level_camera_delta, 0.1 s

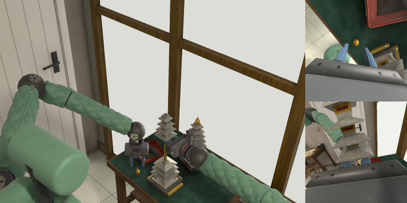R 45 1020 1238, -69 0 73, 73 0 69, 25. L -84 1247 1295, 0 100 0, 100 0 0, 46. Camera 1314, 0 56 83, 100 1 0

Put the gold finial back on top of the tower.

R500505500500500500490 L501520499
